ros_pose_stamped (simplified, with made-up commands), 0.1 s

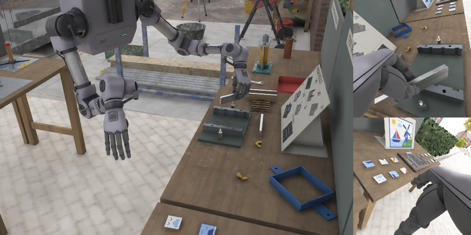R 499 -330 213, 14 2 -99, 73 -68 9, 96, tips 15 -12 123, 26 105 124, 5 106 125, -16 106 122, -40 102 103. L 479 410 119, -15 -26 -95, -88 48 0, 4, tips 15 -37 124, 21 -56 126, 5 -56 125, -11 -55 122, -29 -54 109. Base. Camera 1292 -936 890, -58 64 -50, 75 66 -3
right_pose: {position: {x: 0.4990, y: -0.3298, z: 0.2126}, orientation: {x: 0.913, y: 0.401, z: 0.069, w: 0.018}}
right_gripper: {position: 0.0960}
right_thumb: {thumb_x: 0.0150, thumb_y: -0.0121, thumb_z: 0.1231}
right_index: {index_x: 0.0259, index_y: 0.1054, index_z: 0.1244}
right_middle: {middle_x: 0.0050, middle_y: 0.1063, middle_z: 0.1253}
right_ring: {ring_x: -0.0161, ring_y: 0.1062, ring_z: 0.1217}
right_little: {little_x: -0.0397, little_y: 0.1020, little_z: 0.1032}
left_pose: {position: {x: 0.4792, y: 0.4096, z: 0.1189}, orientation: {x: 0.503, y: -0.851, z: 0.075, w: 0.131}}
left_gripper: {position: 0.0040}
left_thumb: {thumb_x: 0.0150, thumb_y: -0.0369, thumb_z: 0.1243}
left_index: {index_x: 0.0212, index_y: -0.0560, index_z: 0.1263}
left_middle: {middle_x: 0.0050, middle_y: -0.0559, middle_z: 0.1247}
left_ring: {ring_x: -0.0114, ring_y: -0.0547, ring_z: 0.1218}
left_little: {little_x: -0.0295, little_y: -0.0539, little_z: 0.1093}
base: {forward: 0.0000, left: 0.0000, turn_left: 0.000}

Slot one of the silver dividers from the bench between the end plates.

right_pose: {position: {x: 0.4991, y: -0.3295, z: 0.2125}, orientation: {x: 0.913, y: 0.401, z: 0.070, w: 0.017}}
left_pose: {position: {x: 0.5017, y: 0.3915, z: 0.1179}, orientation: {x: 0.576, y: -0.804, z: 0.085, w: 0.120}}
left_gripper: {position: 0.0000}
left_thumb: {thumb_x: 0.0197, thumb_y: -0.0693, thumb_z: 0.1088}
left_index: {index_x: 0.0191, index_y: -0.0362, index_z: 0.1179}
left_middle: {middle_x: 0.0050, middle_y: -0.0494, middle_z: 0.1215}
left_ring: {ring_x: -0.0115, ring_y: -0.0515, ring_z: 0.1204}
left_little: {little_x: -0.0305, little_y: -0.0520, little_z: 0.1083}
